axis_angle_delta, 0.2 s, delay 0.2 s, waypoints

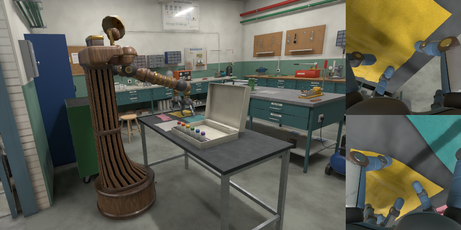R 748 -53 18, 0 0 -100, -99 11 0, 72, tips 0 -46 178, 143 0 160, 0 46 179, -144 0 160. L 737 151 19, 1 0 -100, -98 18 -1, 72, tips 0 46 179, 146 0 157, 0 -46 179, -146 0 158. Base. Camera -444 -1877 590, 47 85 -26, 87 -49 -5

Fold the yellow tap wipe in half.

right position: 0.0 0.0 -0.4; rotation: -0.15 0.99 -0.08 0.2; gripper: 6.7; thumb: 0.0 0.3 0.0; index: 0.1 0.0 -0.1; middle: 0.0 -0.6 -0.1; ring: 0.0 0.0 0.0
left position: 0.0 0.0 -0.3; rotation: 0.25 0.97 0.02 0.1; gripper: 7.3; thumb: 0.0 0.1 0.0; index: 0.0 0.0 0.0; middle: 0.1 0.1 0.0; ring: 0.0 0.0 0.0
base: 0.0 0.0 0.0
